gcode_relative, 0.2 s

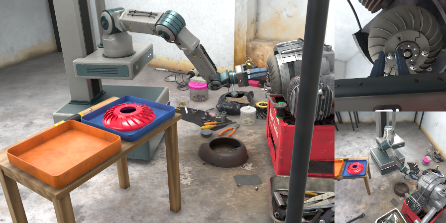R 755 -30 430, 98 13 18, 7 58 -81, 21. Base. Camera 746 -1589 952, -25 87 -42, 97 25 -6

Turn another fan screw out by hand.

G91 G1 X0.3 Y0.3 Z0.6 A14.2 B1.7 C2.8 S21.4
